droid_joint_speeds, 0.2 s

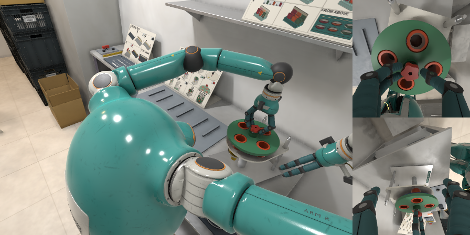R joints 74 103 -62 110 -55 71 41, 396 -341 252, 13 41 -90, -95 32 1, 126, tips 0 -75 146, 12 74 147, -12 74 147. L joints 117 9 -82 53 -69 92 -30, 445 -143 248, -2 2 -100, -13 -99 -2, 38, tips 0 28 145, 12 -27 146, -12 -27 147. Torso joints 487. Base. Camera -195 -372 748, 53 58 -62, 76 -65 4

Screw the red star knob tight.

[0.00, 0.00, 0.00, 0.01, -0.01, 0.00, 0.01, 0.00, 0.000, 0.000, 0.000, 0.000, 0.000, 0.000, 0.000, 0.000, 0.000, -0.04, 0.38, -0.03, 0.63, 0.02, -0.21, 0.88, 0.70, 0.000, 0.000, 0.000, 0.000, 0.000, 0.000, 0.000, 0.000, 0.000, 0.000, 0.000, 0.000, 0.00]
